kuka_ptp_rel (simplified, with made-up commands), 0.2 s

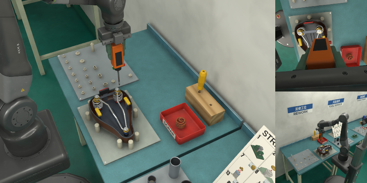R joints -22 20 94 0 65 -67, 466 91 302, 0 0 -100, 100 -2 0, 42. Torso joints 528. Base. Camera 145 -737 1002, 31 63 -72, 89 -45 -1

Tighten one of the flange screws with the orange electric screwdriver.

PTP_REL {A1 -1.20, A2 -0.85, A3 1.16, A4 -0.01, A5 -0.31, A6 1.20}
GRIP(31.9)
